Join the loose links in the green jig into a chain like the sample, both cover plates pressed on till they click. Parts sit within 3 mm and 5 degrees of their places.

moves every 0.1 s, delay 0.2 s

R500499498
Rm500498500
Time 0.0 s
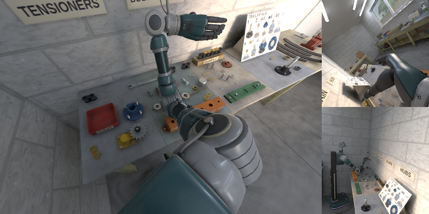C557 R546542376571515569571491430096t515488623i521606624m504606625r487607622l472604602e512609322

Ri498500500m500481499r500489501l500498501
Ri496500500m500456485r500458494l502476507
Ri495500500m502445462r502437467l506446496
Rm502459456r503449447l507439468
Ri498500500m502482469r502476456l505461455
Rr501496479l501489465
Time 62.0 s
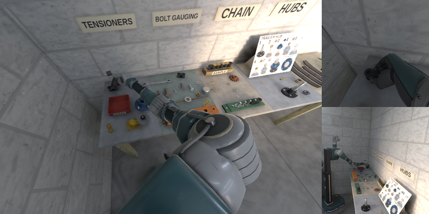C557 R406652393437576483474500597008t515531624i516564625m506544565r490541558l479540553e501609317

R502479500e505495507
R510475507m500501499r500501499l500501499
R521475514500502500500
R536475515500508500500
R549477510500513500500
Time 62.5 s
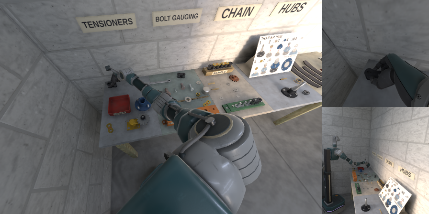C557 R409643395437576483475500597008t515531624i516564625m506544563r490542557l478541551e504608319

R557480502500516500500
R558483494500518500500
R558487486500520500500
R557490481500520500500
R556493476500520499500
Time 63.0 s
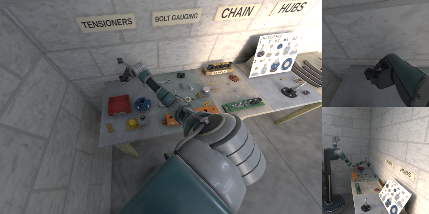C557 R439632397434575504505500600008t515531624i516564625m506545563r490542556l478541551e527618313

R554494472499519499500
R551496465499519500500
R546497460500519500500
R534498457500515499500t504518494r499501499
R521499456500511499500
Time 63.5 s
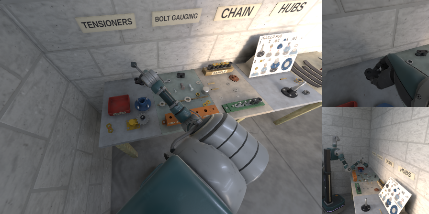C557 R464629385439575524537500593008t515531624i516564625m506545563r490542556l478541551e540627300

R507500463500506500500
R497501473499503500500e500505485
R495501485
hold
hold
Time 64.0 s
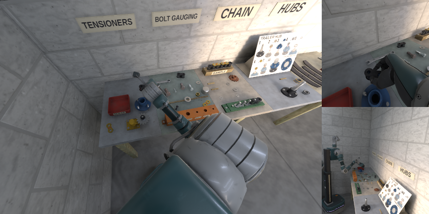C557 R471629368443575533550500587009t516531624i516564625m506545563r489543556l478541551e544633285

R500499498
hold
hold
hold
R500500498
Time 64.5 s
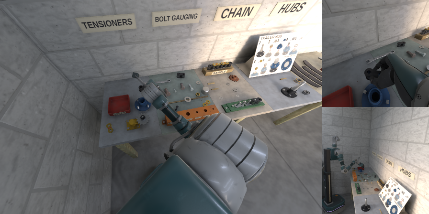C557 R471629367443576532550501587009t516531624i516564625m506545563r489543556l478541551e544633284

hold
R500499498
hold
hold
B500499496
B501495486
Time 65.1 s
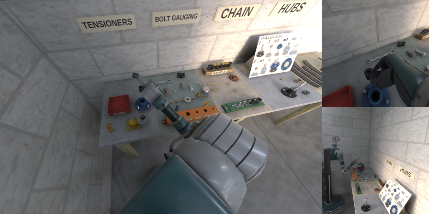C557 R471629367443576532550501587009t516531624i516564625m506545563r489543556l478541551e544633284

B502490472
B503484458
B504480445
B505476435
B505474429
